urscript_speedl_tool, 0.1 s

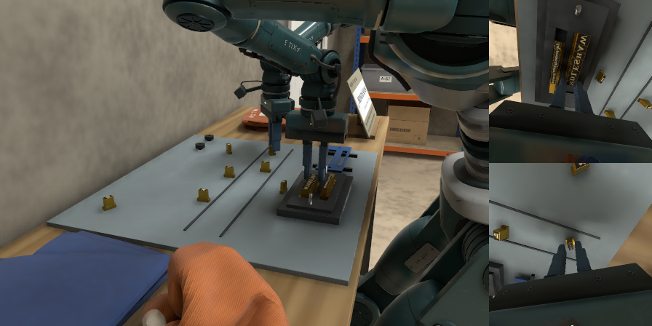R 72 320 1021, 0 100 0, -21 0 98, 18. L 136 306 785, 0 100 1, -94 0 35, 16. Base. Camera 355, 0 34 94, 100 1 0

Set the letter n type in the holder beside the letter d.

speedl(in_tool([0.000, -0.001, -0.005, 0.00, 0.00, 0.03]), a=5) # right
rq_move(239) # right
speedl(in_tool([0.000, 0.000, 0.000, 0.00, 0.00, 0.00]), a=5) # left
rq_move(183) # left
set_base([0.000, 0.000, 0.00])
